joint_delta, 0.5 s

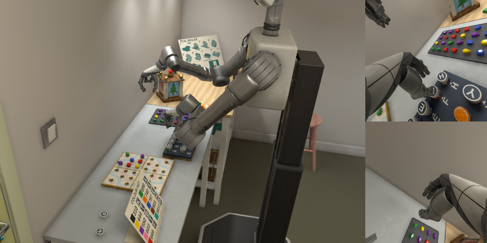R joints 24 37 -24 114 23 -86 40, 638 -280 252, 0 0 -100, 100 0 0, 39, tips 14 23 134, 25 78 135, 7 78 136, -11 44 71. L joints 40 4 -84 87 0 -67 71, 480 -199 76, 6 -4 -100, -86 51 -7, 38, tips 14 -24 134, 25 -79 136, 7 -79 136, -11 -43 71. Torso joints 876. Base. Camera 159 1407 990, 14 -87 -47, -98 -19 4

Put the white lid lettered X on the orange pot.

R499500500504499498501501t500500500i500500500m500501500r500500500 L505559528554505489501502t499502500i500500500m500500500r500500499 B500500500
